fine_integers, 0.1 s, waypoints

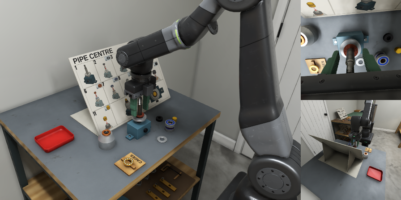R 528 4 105, -1 0 -100, 1 -100 0, 50. Base. Camera 12 556 598, 56 -65 -51, -74 -67 5
52772,429,10505,-31404,-138,103,4964,0,0,0

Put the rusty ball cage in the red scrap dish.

52752,470,9612,-31388,-182,72,4964,28,24,-3
